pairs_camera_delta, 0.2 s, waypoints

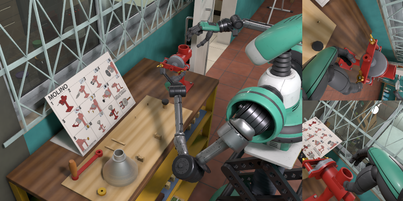R 212 -291 1571, -60 65 46, -79 -45 -41, 50, tips 15 15 124, 24 79 125, 6 80 125, -10 40 66, -21 39 59. L 132 -118 1530, 49 -54 68, 61 -34 -71, 53, tips 15 -10 124, 23 -79 126, 7 -79 125, -10 -40 66, -22 -39 60. Base. Camera 1024, 0 -79 -62

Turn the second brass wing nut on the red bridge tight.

R: position x=+0 y=+0 z=+0 grip=+1 thumb thumb_x=+0 thumb_y=+0 thumb_z=+0 index index_x=+0 index_y=+0 index_z=+0 middle middle_x=+0 middle_y=+0 middle_z=+0 ring ring_x=+0 ring_y=+0 ring_z=+0 little little_x=+0 little_y=+0 little_z=+0 | L: position x=+1 y=+10 z=+7 rotation rx=+0.0 ry=-0.1 rz=+0.1 grip=-4 thumb thumb_x=-4 thumb_y=-4 thumb_z=+0 index index_x=+0 index_y=+0 index_z=+0 middle middle_x=+0 middle_y=+0 middle_z=+0 ring ring_x=+0 ring_y=+0 ring_z=+0 little little_x=+0 little_y=+0 little_z=+0 | base forward=+0 left=+0 turn_left=+0.0
